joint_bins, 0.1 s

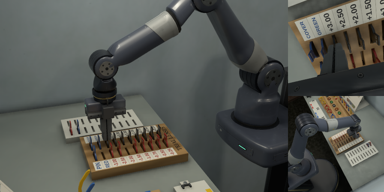R joints 4 47 69 0 64 -88, 596 -31 62, 1 1 -100, -100 10 0, 2. Torso joints 456. Camera 872 857 609, -37 -83 -41, -91 41 0

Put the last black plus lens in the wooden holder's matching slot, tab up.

128 128 128 128 128 128 30 128
